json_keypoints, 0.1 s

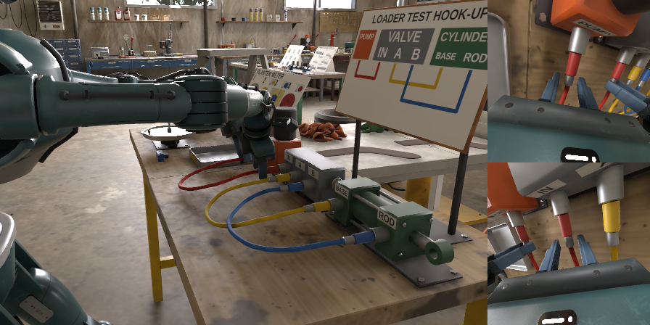R 586 105 56, 21 38 -90, 0 -92 -39, 34. L 587 224 52, 13 -37 -92, 0 -93 38, 34. Base. Camera 211 -836 390, 32 90 -30, 94 -33 -1
{"right": {"points": [561.3, 59.6, 163.8, 586.5, 130.0, 66.3, 586.5, 80.5, 45.3]}, "left": {"points": [571.8, 268.8, 162.4, 587.4, 199.0, 62.4, 587.5, 248.8, 42.1]}, "base": [0.0, 0.0, 0.000]}

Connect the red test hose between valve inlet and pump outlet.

{"right": {"points": [561.6, 58.8, 163.3, 587.1, 129.7, 65.9, 587.0, 79.1, 44.6]}, "left": {"points": [571.9, 268.9, 162.1, 587.7, 199.0, 62.1, 587.8, 248.8, 41.8]}}
